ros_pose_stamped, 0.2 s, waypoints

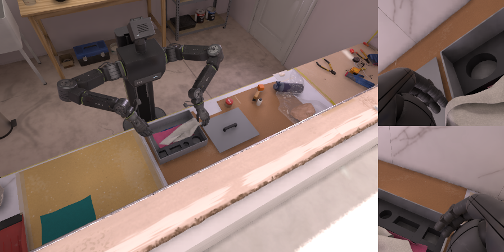R 516 -165 182, 1 50 -86, 100 -1 0, 35, tips 12 15 105, 18 63 105, 3 63 105, -10 64 102, -23 65 92. L 554 162 74, 1 -3 -100, -99 -17 0, 28, tips 13 -19 105, 17 -59 106, 3 -60 105, -11 -60 102, -23 -62 92. Base. Camera 1190 -386 1248, -46 33 -83, 50 86 7
right_pose: {position: {x: 0.5156, y: -0.1651, z: 0.1820}, orientation: {x: -0.688, y: -0.677, z: -0.186, w: 0.183}}
right_gripper: {position: 0.0354}
right_thumb: {thumb_x: 0.0122, thumb_y: 0.0154, thumb_z: 0.1047}
right_index: {index_x: 0.0176, index_y: 0.0634, index_z: 0.1055}
right_middle: {middle_x: 0.0030, middle_y: 0.0634, middle_z: 0.1053}
right_ring: {ring_x: -0.0105, ring_y: 0.0639, ring_z: 0.1024}
right_little: {little_x: -0.0232, little_y: 0.0654, little_z: 0.0921}
left_pose: {position: {x: 0.5545, y: 0.1619, z: 0.0744}, orientation: {x: 0.763, y: -0.646, z: 0.014, w: 0.010}}
left_gripper: {position: 0.0284}
left_thumb: {thumb_x: 0.0129, thumb_y: -0.0188, thumb_z: 0.1045}
left_index: {index_x: 0.0174, index_y: -0.0594, index_z: 0.1055}
left_middle: {middle_x: 0.0031, middle_y: -0.0601, middle_z: 0.1052}
left_ring: {ring_x: -0.0108, ring_y: -0.0596, ring_z: 0.1025}
left_little: {little_x: -0.0232, little_y: -0.0618, little_z: 0.0919}
base: {forward: 0.0000, left: 0.0000, turn_left: 0.000}

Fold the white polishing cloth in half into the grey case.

right_gripper: {position: 0.0356}
right_thumb: {thumb_x: 0.0123, thumb_y: 0.0152, thumb_z: 0.1047}
right_middle: {middle_x: 0.0030, middle_y: 0.0635, middle_z: 0.1053}
right_ring: {ring_x: -0.0104, ring_y: 0.0640, ring_z: 0.1024}
right_little: {little_x: -0.0231, little_y: 0.0655, little_z: 0.0921}
left_pose: {position: {x: 0.5545, y: 0.1619, z: 0.0744}, orientation: {x: 0.763, y: -0.647, z: 0.013, w: 0.009}}
left_gripper: {position: 0.0213}
left_thumb: {thumb_x: 0.0129, thumb_y: -0.0227, thumb_z: 0.1045}
left_index: {index_x: 0.0174, index_y: -0.0544, index_z: 0.1055}
left_middle: {middle_x: 0.0030, middle_y: -0.0562, middle_z: 0.1052}
left_ring: {ring_x: -0.0108, ring_y: -0.0547, ring_z: 0.1025}
left_little: {little_x: -0.0232, little_y: -0.0583, little_z: 0.0919}
base: {forward: 0.0000, left: -0.0001, turn_left: 0.000}
